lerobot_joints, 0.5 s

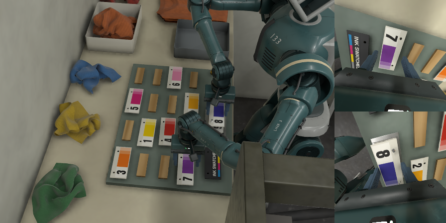R joints 91 3 -112 113 -98 70 25, 274 41 86, 0 -1 -100, 100 -5 0, 57. L joints 70 63 -92 114 73 -76 -37, 387 272 66, 0 0 -100, 100 -3 0, 66. Torso joints 431. Base. Camera 439 1241 1334, 1 -69 -72, -100 -4 2
{"right_j1.pos": 90.6, "right_j2.pos": 2.5, "right_j3.pos": -112.0, "right_j4.pos": 113.1, "right_j5.pos": -98.2, "right_j6.pos": 70.0, "right_j7.pos": 24.8, "right_grip.pos": 52, "left_j1.pos": 70.4, "left_j2.pos": 62.5, "left_j3.pos": -92.2, "left_j4.pos": 114.3, "left_j5.pos": 73.3, "left_j6.pos": -76.2, "left_j7.pos": -37.4, "left_grip.pos": 60, "t1.pos": 430.7, "forward.pos": 0.0, "left.pos": 0.0, "turn_left.pos": 0.0}

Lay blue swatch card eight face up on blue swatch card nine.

{"right_j1.pos": 90.3, "right_j2.pos": 2.4, "right_j3.pos": -112.2, "right_j4.pos": 112.9, "right_j5.pos": -98.4, "right_j6.pos": 70.0, "right_j7.pos": 24.9, "right_grip.pos": 47, "left_j1.pos": 70.4, "left_j2.pos": 62.5, "left_j3.pos": -92.1, "left_j4.pos": 114.3, "left_j5.pos": 73.3, "left_j6.pos": -76.2, "left_j7.pos": -37.4, "left_grip.pos": 60, "t1.pos": 430.8, "forward.pos": -0.2, "left.pos": 0.0, "turn_left.pos": 0.0}
